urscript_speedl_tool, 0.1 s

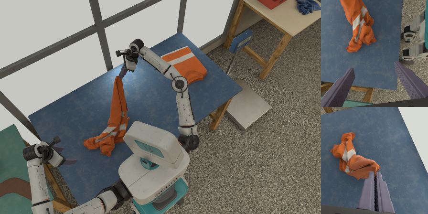R -203 1215 898, -41 91 -8, -20 0 98, 3. L -441 1235 406, 21 94 27, 78 0 -62, 90. Base. Camera 1684, 2 87 49, 100 -3 0

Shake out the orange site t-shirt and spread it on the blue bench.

speedl(in_tool([0.000, 0.000, 0.000, 0.00, 0.00, 0.00]), a=5) # right
rq_move(254) # right
speedl(in_tool([0.000, 0.000, 0.000, 0.00, 0.00, 0.00]), a=5) # left
rq_move(76) # left
set_base([0.000, 0.000, 0.00])
